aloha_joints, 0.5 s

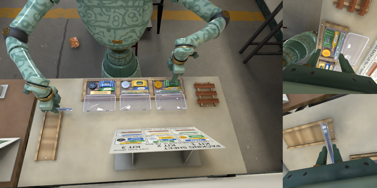R joints 61 45 -59 87 96 -107 -21, 534 -303 70, 10 -1 -100, -100 0 -10, 19. L joints 60 63 -60 123 115 -117 4, 389 288 133, 0 -1 -100, 100 0 0, 60. Torso joints 353. Base. Camera 871 47 883, -44 8 -89, 6 100 6
[1.049, 1.100, -1.047, 2.143, 2.003, -2.047, 0.070, 0.54, 1.058, 0.782, -1.033, 1.517, 1.672, -1.866, -0.365, 0.17, 0.353, 0.000, 0.000, 0.000]

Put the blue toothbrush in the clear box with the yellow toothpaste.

[1.049, 1.100, -1.047, 2.143, 2.003, -2.047, 0.069, 0.54, 1.019, 0.769, -1.133, 1.960, 1.513, -1.904, 0.096, 0.08, 0.353, 0.000, 0.000, -0.001]
